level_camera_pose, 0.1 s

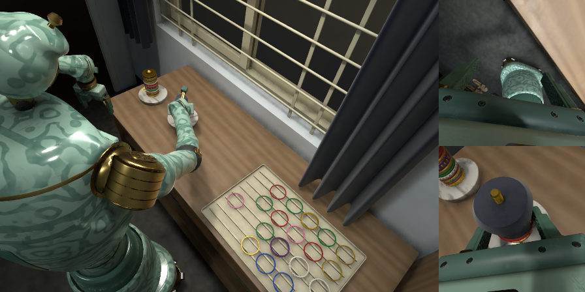R -134 899 936, -6 68 73, 100 -1 9, 67. L -471 814 833, 0 100 1, 97 0 -26, 110. Base. Camera 980, 4 78 62, 100 -5 0
R467725484494568573600499509067 L382704458500600501597500474110 B500500500

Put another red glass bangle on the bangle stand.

R466729484494568573600499509064
